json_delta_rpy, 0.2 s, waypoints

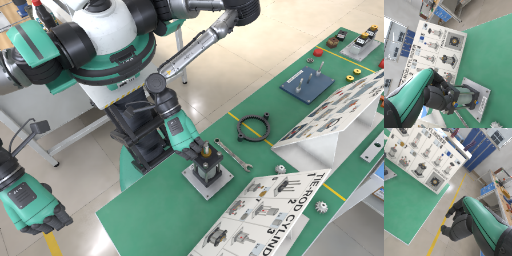R 418 -366 213, -2 0 -100, 100 9 -2, 11, tips 15 28 124, 15 65 126, 7 44 74, -10 40 66, -21 39 60. L 462 -27 150, 19 33 -93, -88 48 -1, 0, tips 15 -37 123, 16 -58 125, 7 -44 70, -10 -40 62, -21 -39 56. Base. Camera 756 -223 733, -50 34 -80, 65 76 -8

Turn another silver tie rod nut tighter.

{"right": {"position": {"x": 0.7, "y": -0.2, "z": -0.4}, "thumb": {"thumb_x": 0.2, "thumb_y": 0.0, "thumb_z": 0.0}, "index": {"index_x": -0.2, "index_y": -0.3, "index_z": 0.0}, "middle": {"middle_x": -0.1, "middle_y": -0.5, "middle_z": -0.3}, "ring": {"ring_x": 0.0, "ring_y": 0.1, "ring_z": 0.0}, "little": {"little_x": 0.2, "little_y": -0.1, "little_z": 0.0}}, "left": {"position": {"x": 0.7, "y": -0.5, "z": -2.2}, "rotation": {"roll": 0.0, "pitch": 0.0, "yaw": -6.5}, "thumb": {"thumb_x": 8.0, "thumb_y": -47.0, "thumb_z": -32.0}, "index": {"index_x": 11.0, "index_y": 44.0, "index_z": -33.0}, "middle": {"middle_x": 0.0, "middle_y": 0.0, "middle_z": -3.0}, "ring": {"ring_x": 0.0, "ring_y": 0.0, "ring_z": -3.0}, "little": {"little_x": -0.1, "little_y": 0.2, "little_z": -1.5}}, "base": {"forward": 0.0, "left": -0.1, "turn_left": 0.0}}
